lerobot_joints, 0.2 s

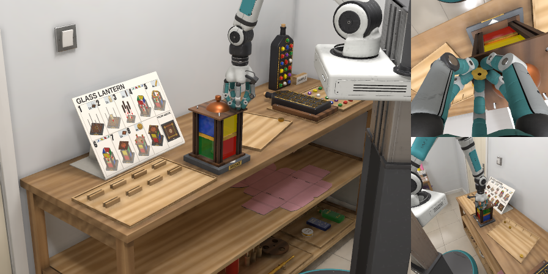R joints 34 37 124 -1 19 -9, 402 -228 224, -1 0 -100, 92 -40 0, 19, tips 0 -17 146, 16 -6 146, 10 14 146, -11 15 146, -16 -5 146. Torso joints 860. Base. Camera 449 1872 988, 3 -92 -39, -100 -4 1
{"j1.pos": 33.7, "j2.pos": 36.9, "j3.pos": 124.3, "j4.pos": -0.8, "j5.pos": 18.9, "j6.pos": -9.2, "grip.pos": 12, "thumb_x.pos": 0.0, "thumb_y.pos": -16.9, "thumb_z.pos": 146.1, "index_x.pos": 16.0, "index_y.pos": -6.1, "index_z.pos": 145.8, "middle_x.pos": 10.5, "middle_y.pos": 13.8, "middle_z.pos": 145.5, "ring_x.pos": -10.8, "ring_y.pos": 14.8, "ring_z.pos": 145.7, "little_x.pos": -16.4, "little_y.pos": -5.2, "little_z.pos": 145.6, "t1.pos": 860.3, "forward.pos": 0.0, "left.pos": 0.0, "turn_left.pos": 0.0}

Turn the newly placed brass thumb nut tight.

{"j1.pos": 33.7, "j2.pos": 36.8, "j3.pos": 124.2, "j4.pos": -0.5, "j5.pos": 19.3, "j6.pos": 16.9, "grip.pos": 3, "thumb_x.pos": 0.0, "thumb_y.pos": -7.2, "thumb_z.pos": 141.0, "index_x.pos": 3.1, "index_y.pos": -0.4, "index_z.pos": 138.0, "middle_x.pos": 2.7, "middle_y.pos": 3.8, "middle_z.pos": 138.7, "ring_x.pos": -2.9, "ring_y.pos": 3.1, "ring_z.pos": 138.0, "little_x.pos": -3.8, "little_y.pos": -3.0, "little_z.pos": 138.8, "t1.pos": 860.5, "forward.pos": 0.0, "left.pos": -0.2, "turn_left.pos": 0.0}
